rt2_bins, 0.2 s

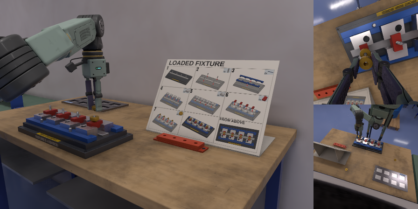R 532 -156 992, 0 -1 -100, 25 97 -1, 28. Base. Camera 82 -832 1164, 72 66 -22, 67 -74 -2

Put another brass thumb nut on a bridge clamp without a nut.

0 123 158 131 128 128 204 254 128 128 128
